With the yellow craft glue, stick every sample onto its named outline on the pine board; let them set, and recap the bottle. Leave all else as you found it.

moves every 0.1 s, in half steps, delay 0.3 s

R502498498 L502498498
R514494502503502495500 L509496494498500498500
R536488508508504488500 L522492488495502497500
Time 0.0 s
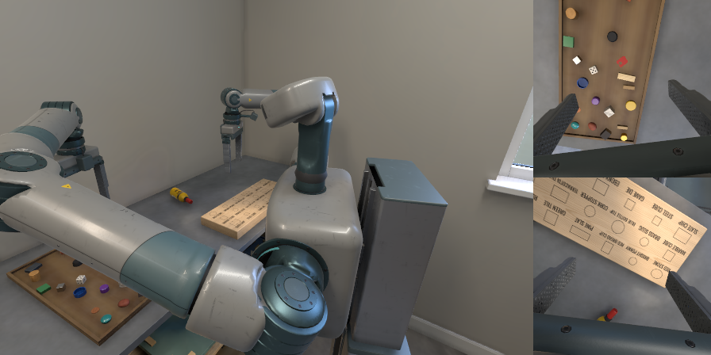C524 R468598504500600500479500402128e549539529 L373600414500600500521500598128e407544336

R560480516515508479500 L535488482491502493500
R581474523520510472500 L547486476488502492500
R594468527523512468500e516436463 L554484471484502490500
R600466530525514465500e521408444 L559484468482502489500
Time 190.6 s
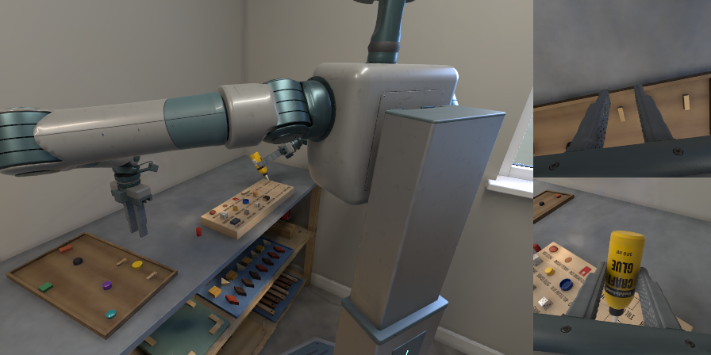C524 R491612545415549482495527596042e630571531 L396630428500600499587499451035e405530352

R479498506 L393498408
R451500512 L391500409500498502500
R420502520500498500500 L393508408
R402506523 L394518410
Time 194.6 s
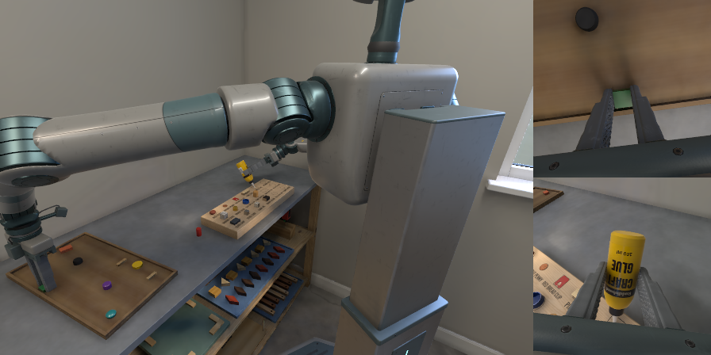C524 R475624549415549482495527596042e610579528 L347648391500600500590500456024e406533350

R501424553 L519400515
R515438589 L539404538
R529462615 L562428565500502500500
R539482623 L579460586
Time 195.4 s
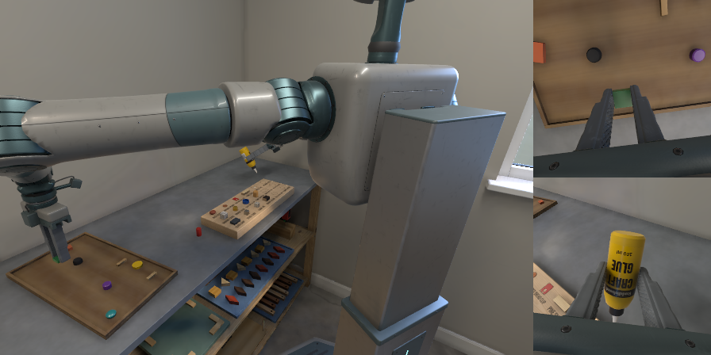C524 R478612569415549481494527596042e606571532 L358630402500600500589500455024e407525343

R513496526 L596498601
L596498601500504498500
L594498602
L595498604e483540570
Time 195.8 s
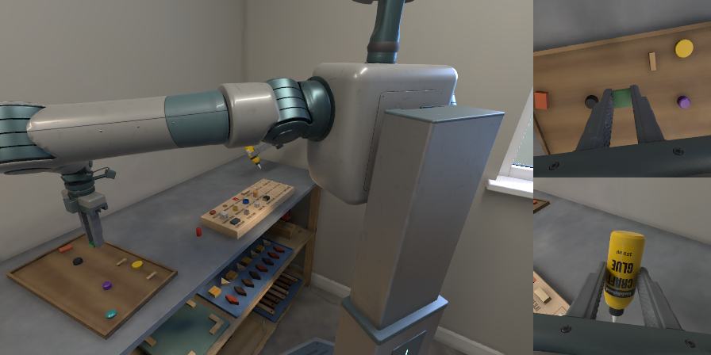C524 R482612582415549481494527596042e598567533 L373630419500600500589501455024e406527347

L597500603500502500500e484540576
L597500603
L596500601500502500500
L596498601
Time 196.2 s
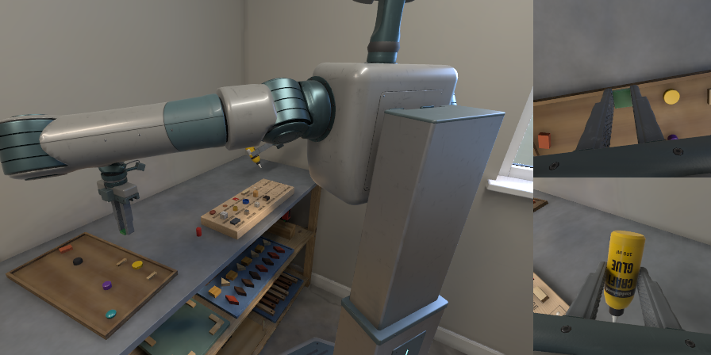C524 R482612583415549481494527596042e597566533 L388631436500600500588500453024e404533355

L597498603502504500500
L594498602
L596500601e502542609
L594500602500502500500
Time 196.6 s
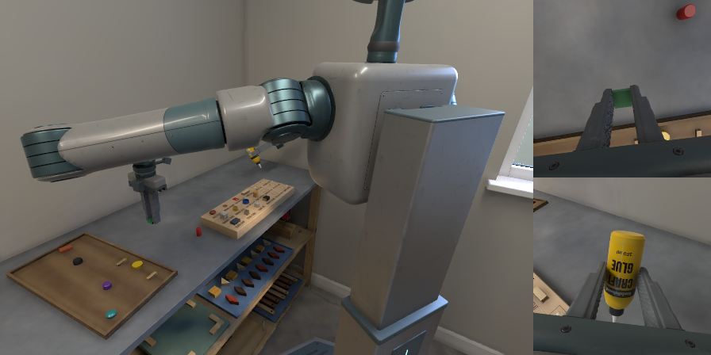C524 R482612583415549481494527596042e597566533 L404631453500600500588500452024e402540368

L597498603
L594498602500502500500
L596498601
L596500601502502500500
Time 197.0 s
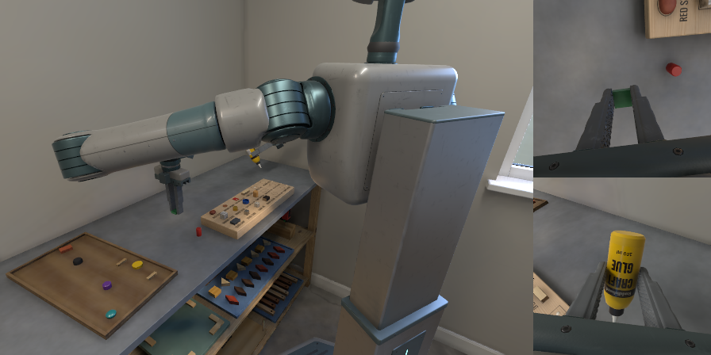C524 R482612583415549481494527596042e598567533 L419631470500600500587500451024e402547385

L596498601
L594498602502502502500
L596500601500504502500
L596500601e556518626
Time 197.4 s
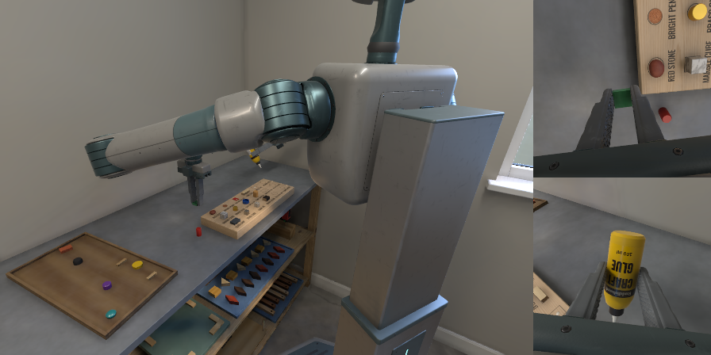C524 R482612583415549481494527596042e598567533 L435632487500600500587500450024e406554404

L597500603
L595498604502502500500
L596498601
L594498602502502500500
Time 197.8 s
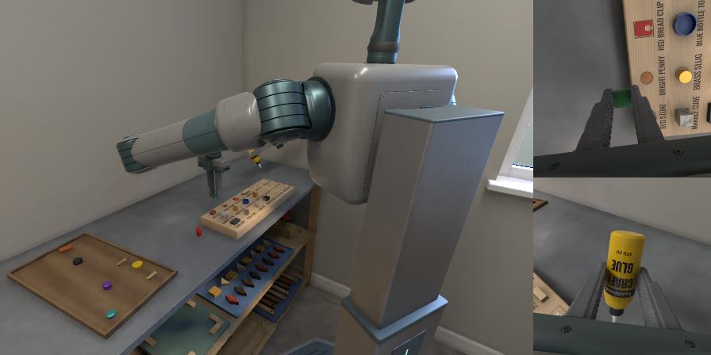C524 R482612583415549481494527596042e598567533 L450632503500600500586500449024e414558424

L594498600
L594500600502502500500
L596500599502504500500
L591500596
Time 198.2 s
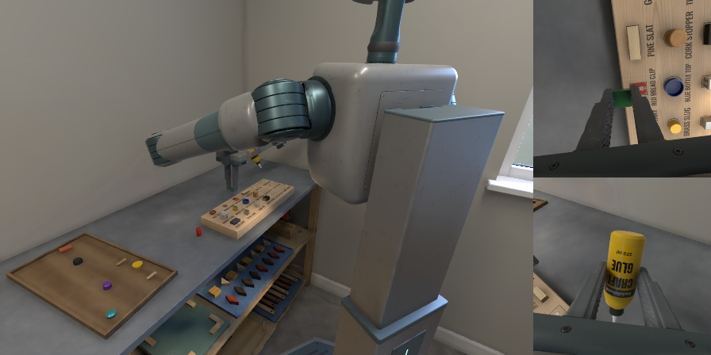C524 R482612583415549481494527596042e598567533 L466632521500600500585500448024e425560442

L584498591e598488591
L572498575
L554498558
L537498536
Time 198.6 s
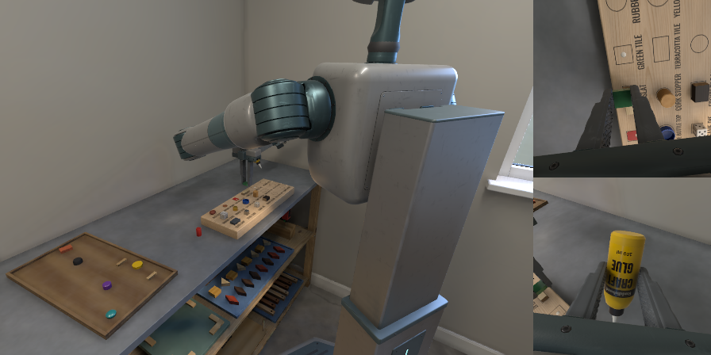C524 R483612583415549481494527596042e598567533 L481632537500600500584500446024e440561459

L519496519
hold
hold
hold
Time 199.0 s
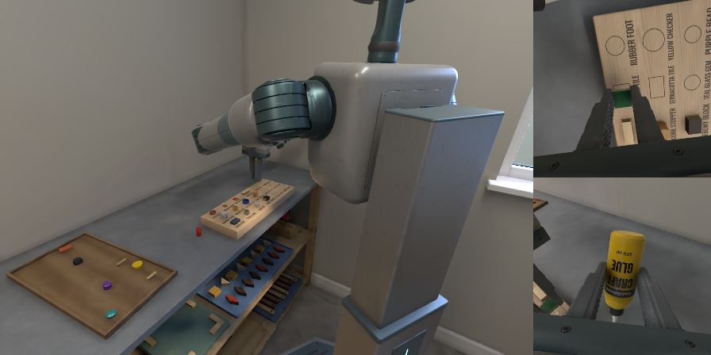C524 R483612583415549481494527596042e598567533 L490633547500600500584500446024e452559469

hold
hold
R499496494 L497500496
L497500494
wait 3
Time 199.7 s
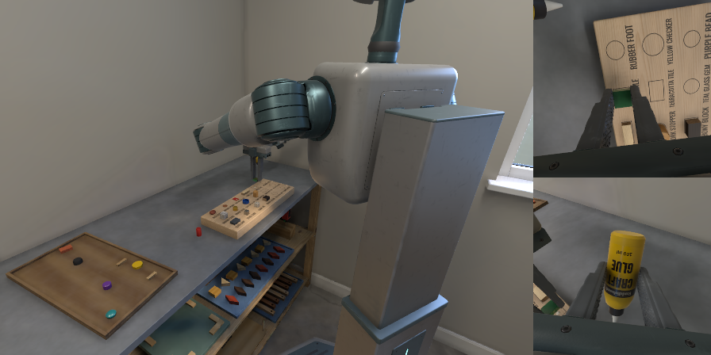C524 R483612583415549481494527596042e598567533 L490633547500600501584500446024e453559470

hold
L494516491498502500500
L489534486
L489540484
R499496496 L492534487500500502500
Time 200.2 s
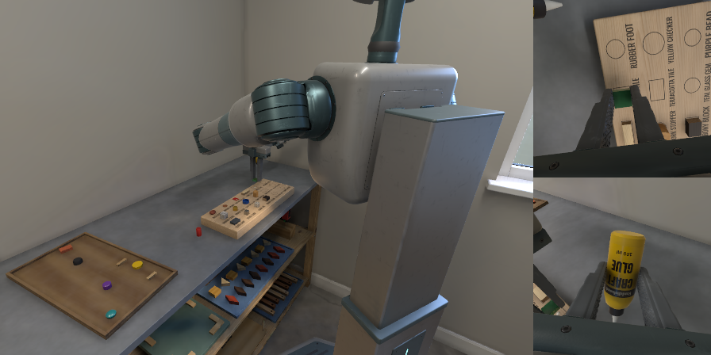C524 R482612583415549481494527596042e598567533 L490633547500600501584500446024e453559469

L497526492
L499522494
hold
R501496496
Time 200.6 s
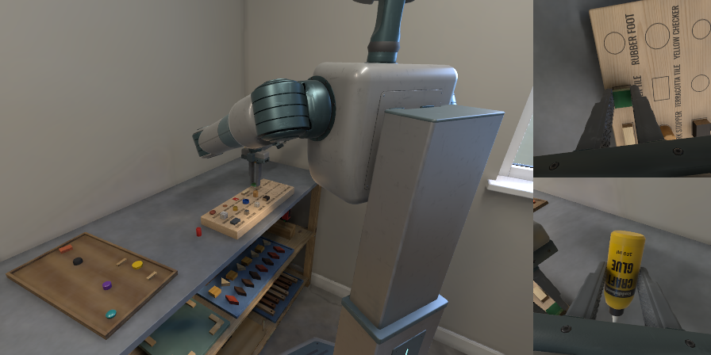C524 R482612583415549481494527596042e598567533 L489639545500600500584500446024e453562468

L500502498
hold
hold
L500498498
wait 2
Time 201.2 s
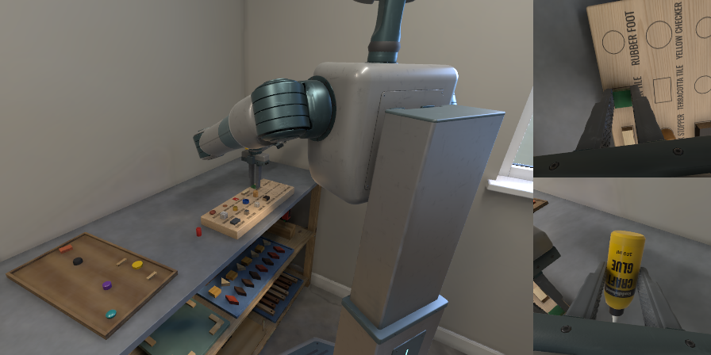C524 R482612583415549481494527596042e598567533 L489641545500600500584500446024e454563468

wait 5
L499498496500500500520
hold
hold
hold
L502496498
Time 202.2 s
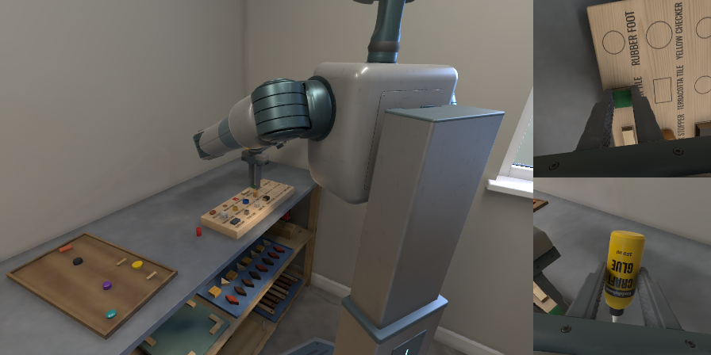C524 R482612583415549481494527596042e598567533 L488641545499600500584500446033e454563468

L502480498
L500454498
L484434487500496500500
L460426468500490500500
L432442445502482500500
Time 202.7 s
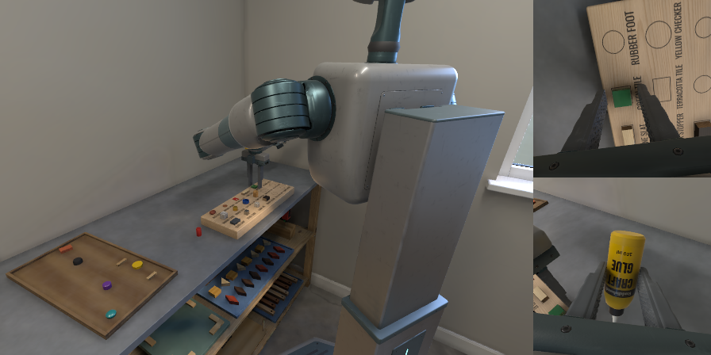C524 R482612583415549481494527596042e598567533 L489640545499600500584500446044e453563468

L409464428502476500500
L395484418502474500500
L390496415502472500500e412500411
L390500413502472500500
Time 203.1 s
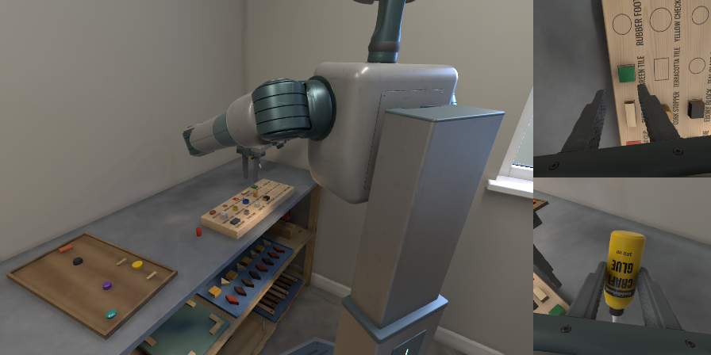C524 R482612583415549481494527596042e598567533 L482629540499600501587501451044e446559464

L390502413502472500500
L390500413502472500500
L388500413502470500500
L390500413502470500500
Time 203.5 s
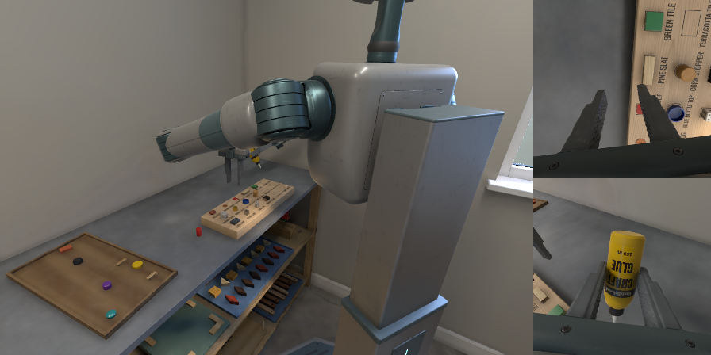C524 R482612583415549481494527596042e598567533 L463629527499600502594501465044e430560450

L390500413502472502500
L390500415502472502500
L388500413502472502500e455482404
L390500415502472500500e460478405
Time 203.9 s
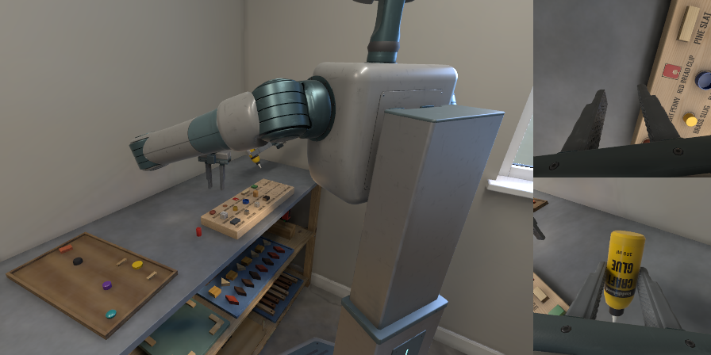C524 R482612583415549481494527596042e598567533 L445629513499600504598502482044e418559432

L390500413502472500500
L390500415502472500500
L390498415502470502500
L390498415502470502500
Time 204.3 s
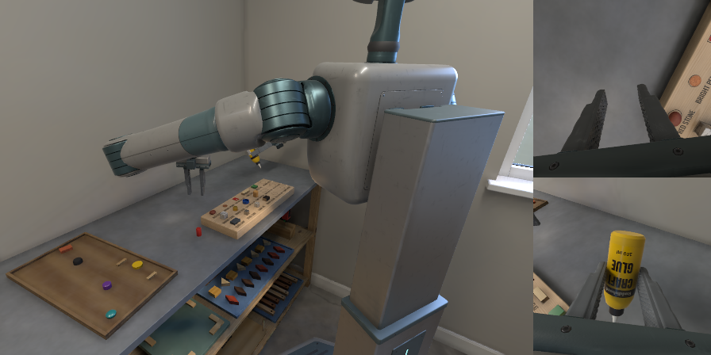C524 R482612583415549481494527596042e598567533 L426629499498600505600502498044e410557415

L390498413502470502500
L390500413502472502500
L390500413502472502500
L390498415502472502500
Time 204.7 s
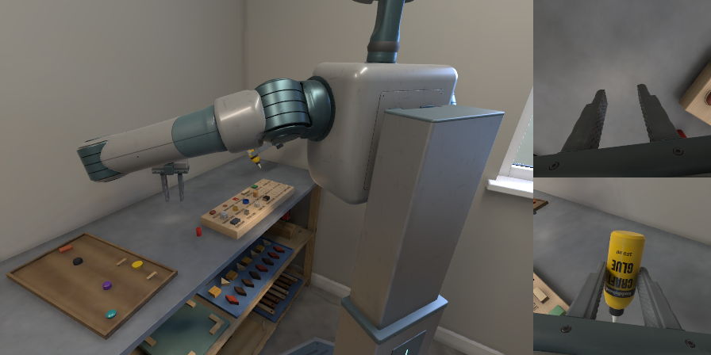C524 R482612582415549481494527596042e598567533 L407630486497600506599502514044e405553399

L390500415502472502500e494474440
R503496483 L391498417502472502500e495472446
R503498459 L390500415502472502500
R504498430 L392498415502470502500
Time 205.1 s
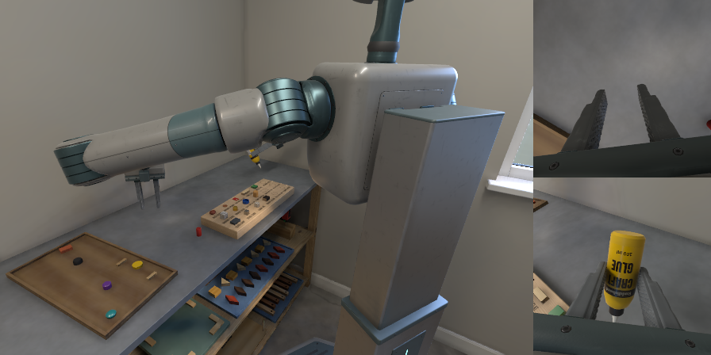C524 R482612582415549481494527596042e598567533 L389630472496600507595502530044e403550385

R506498406 L392498413502470502500
R505498388 L392498413502470502500
R506498377498500500500 L390498415504472501500
R505500373 L390506413502472502500
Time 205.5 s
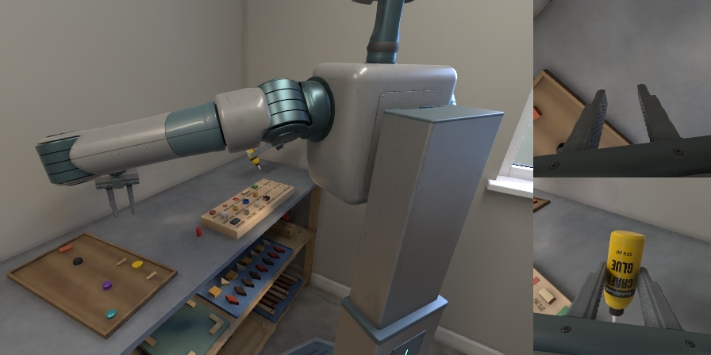C524 R482612576415549482495527596042e603569533 L370631459495600507589502545044e402545376

R505502373 L390514415502472502500
R508514389 L400526422502472502500
R514532413 L411536430502474502500
R517542442 L430538443502478502500
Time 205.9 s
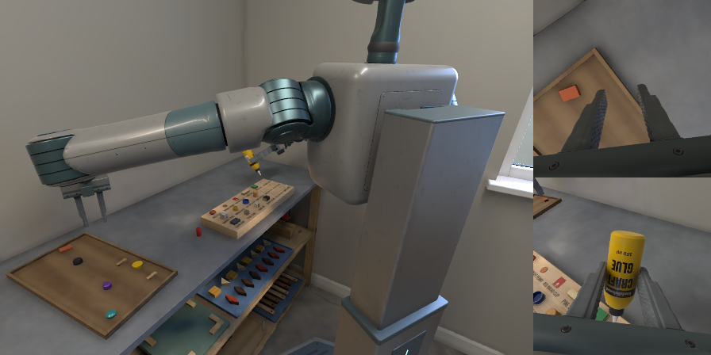C524 R482612556415550482496527596042e615572532 L351631445494599508580501559044e402543370

R519544466 L446534456500482502500
R514532486 L467522473501488504500
L486512486
hold
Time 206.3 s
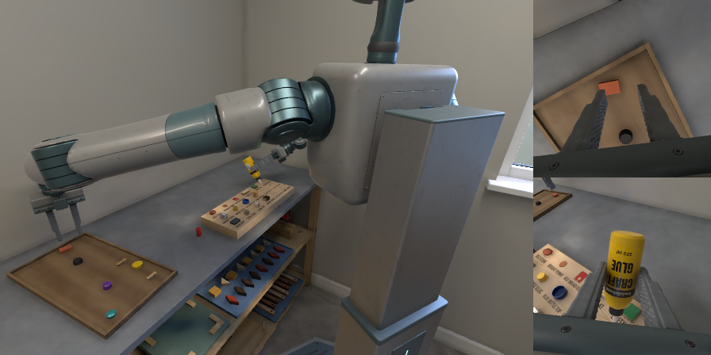C524 R483618543415549482495527596042e622575530 L336637434493599508571499570044e403546372

R504498497
hold
L504498499500500500500
hold
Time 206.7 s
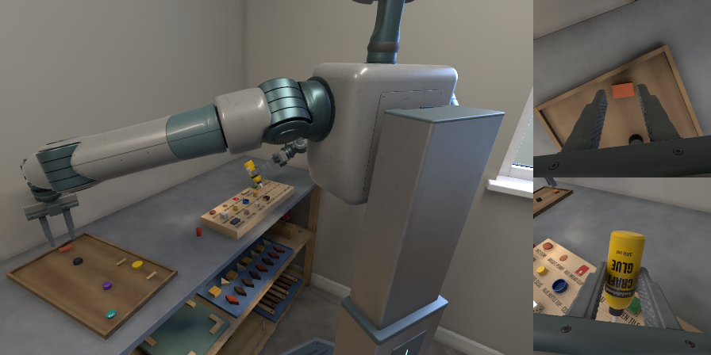C524 R484621542415549481495528596042e623578528 L333640431491599508568500573044e403548374

L504496499
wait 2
R504496499 L504494499
hold
R504498501 L504494501
hold
R504498499 L504496499
hold
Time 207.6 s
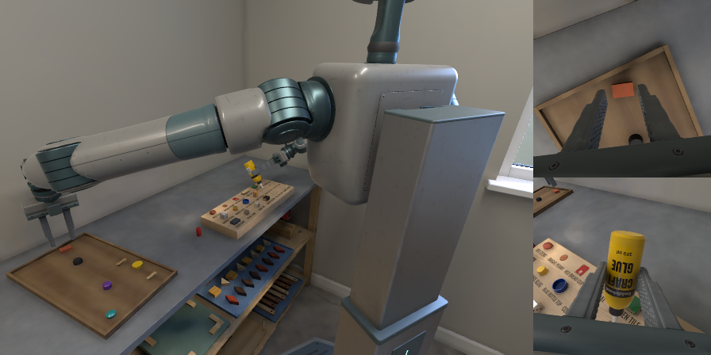C524 R485621542415549481495528596042e623577528 L333640431491599508568500573044e403548374

hold
R506500497 L504510497
R508504497 L504522497
R510508496502500500500 L504532497e502514522
R511510494 L504532499
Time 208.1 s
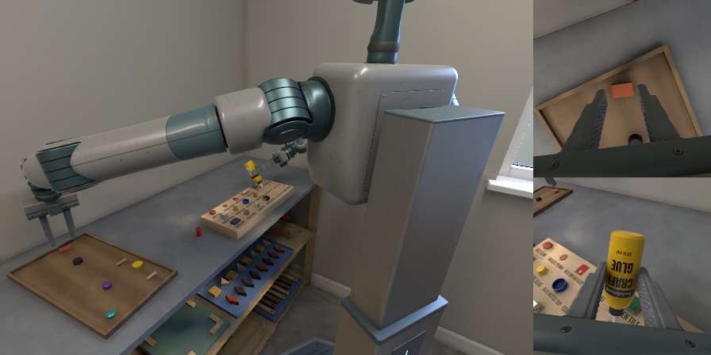C524 R485621542415549481495528596042e623578528 L333640432491599508568500573044e403548374

R511510494 L504528499
R511508494 L504524499
L504516499
R506500497
